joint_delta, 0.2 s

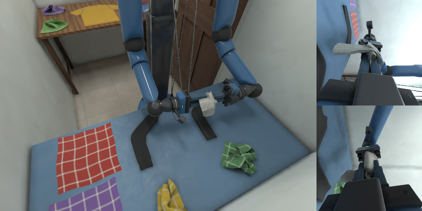R joints 2 -9 80 94 -84 148, 385 -4 908, 15 99 3, -23 1 97, 24. L joints 5 4 68 85 -103 -31, 398 24 907, -16 -99 -2, -23 1 97, 9. Torso joints 739. Base. Camera 718 -380 1444, -55 25 -79, 39 92 2

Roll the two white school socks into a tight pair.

R500501500500500502487 L500500500500500501495 B500500500
